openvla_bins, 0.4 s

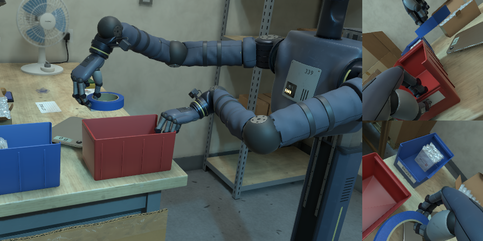R -269 -58 1170, 4 88 47, -74 34 -58, 11, tips 16 34 124, 24 60 125, 7 60 125, -10 43 56, -22 41 51. L -61 62 1203, -45 88 13, 77 31 56, 0, tips 15 -37 124, 23 -52 125, 6 -52 125, -10 -43 56, -22 -42 51. Camera 546, 10 -93 -35

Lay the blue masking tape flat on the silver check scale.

80 139 178 128 135 129 0 128 128 128 128 128 128 128 128 128 128 128 128 128 128 128 128 128 128 128 128 128 0 128 128 128 128 128 128 128 128 128 128 128 128 128 128 128
